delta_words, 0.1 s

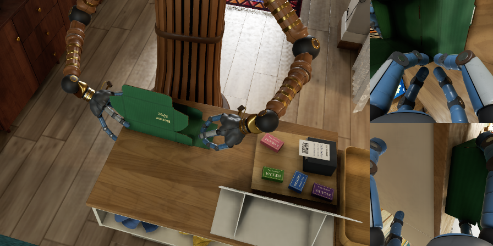R -245 1292 1050, 83 49 -26, 12 -61 -78, 195, tips 0 -110 179, 112 -8 177, -4 110 178, -110 0 179. L 94 1207 891, -74 63 24, 65 55 53, 20, tips 0 20 179, 19 0 179, 1 -20 179, -20 0 179. Base. Camera 2119, 1 78 62, 100 -1 0

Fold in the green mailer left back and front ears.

R down 4 near 1 tipleft 1 close 10t500500501i449538505m538453504r499500500 L left 16 down 20 near 47 tipaway 1 tipleft 3 open 1t500501500i500500500m500500501r500500500
